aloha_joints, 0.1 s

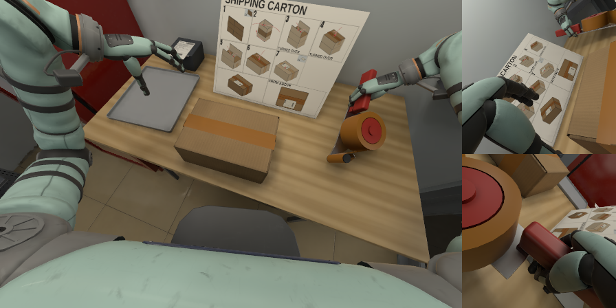R joints 50 63 -22 72 140 -112 -35, 527 -359 84, 0 1 -100, 10 99 1, 0, tips 15 56 90, 19 49 102, 5 29 76. L joints 43 44 10 127 121 -119 41, 432 193 228, 15 -21 -97, -56 79 -26, 81, tips 13 11 103, 18 -89 104, 4 -90 105. Torso joints 229. Base. Camera 135 5 472, 43 5 -90, 9 -100 -1
[0.749, 0.771, 0.172, 2.213, 2.121, -2.075, 0.710, 1.00, 0.013, 0.011, 0.103, 0.018, -0.089, 0.104, 0.004, -0.090, 0.105, 0.881, 1.101, -0.392, 1.260, 2.448, -1.948, -0.610, 0.00, 0.015, 0.056, 0.090, 0.019, 0.049, 0.102, 0.005, 0.029, 0.076, 0.229, 0.000, 0.000, 0.000]

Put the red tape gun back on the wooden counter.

[0.748, 0.771, 0.173, 2.213, 2.121, -2.075, 0.710, 1.00, 0.013, 0.011, 0.104, 0.018, -0.089, 0.104, 0.004, -0.090, 0.105, 0.825, 1.050, -0.385, 1.235, 2.371, -1.899, -0.681, 0.00, 0.032, 0.071, 0.071, 0.017, 0.034, 0.094, 0.008, 0.023, 0.064, 0.229, 0.000, 0.000, 0.000]
